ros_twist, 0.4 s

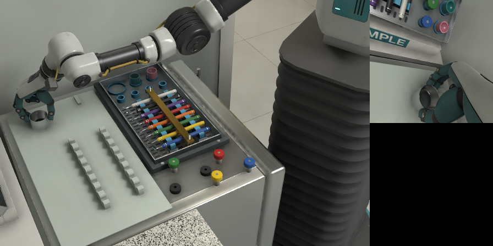R 583 -610 37, 0 0 -100, 56 -83 0, 45, tips 15 16 125, 24 75 125, 6 76 125, -10 40 67, -21 39 60. Base. Camera 1173 295 901, -61 -44 -67, -58 82 -1

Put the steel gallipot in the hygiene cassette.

twist: {linear: {x: -0.001, y: -0.001, z: 0.029}, angular: {x: 0.00, y: 0.00, z: 0.00}}
gripper: {position: 0.027}
thumb: {thumb_x: 0.002, thumb_y: 0.036, thumb_z: -0.008}
index: {index_x: -0.003, index_y: -0.020, index_z: -0.004}
middle: {middle_x: -0.001, middle_y: -0.017, middle_z: -0.004}
ring: {ring_x: 0.000, ring_y: 0.000, ring_z: -0.011}
little: {little_x: 0.004, little_y: 0.001, little_z: -0.012}
cmd_vel: {linear: {x: 0.000, y: 0.000}, angular: {z: 0.000}}
